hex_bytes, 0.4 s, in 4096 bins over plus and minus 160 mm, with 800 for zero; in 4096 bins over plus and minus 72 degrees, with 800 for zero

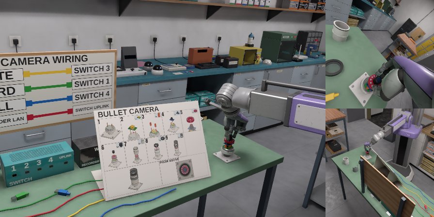R 315 506 1107, 0 100 -1, 64 0 77, 25, tips 14 27 122, 24 67 123, 6 67 122, -9 29 71, -18 31 64. Base. Camera 604, 3 35 94, 100 -8 0

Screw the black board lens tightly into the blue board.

7FC8047FA8068002C3B7780080080080080080080080080080181E86480080482E800800800
